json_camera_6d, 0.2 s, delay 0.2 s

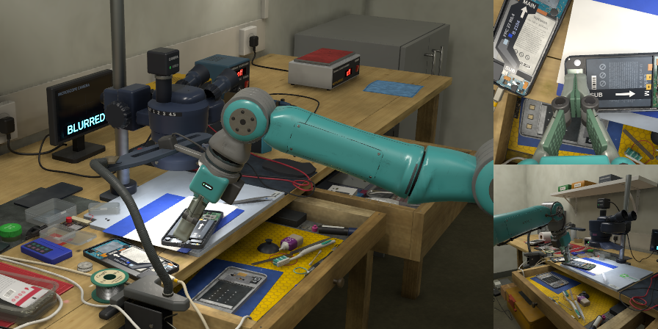R -104 109 1357, -46 80 39, 22 -33 92, 0. Camera 597, 2 -94 -34
{"arm": {"position": [-0.104, 0.109, 1.357], "rotation": [-0.859, -0.511, 0.027, 0.222, -0.325, 0.919], "gripper": 0.000}}

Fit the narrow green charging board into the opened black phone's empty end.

{"arm": {"position": [-0.054, 0.078, 1.333], "rotation": [-0.860, -0.510, 0.027, 0.222, -0.326, 0.919], "gripper": 0.041}}
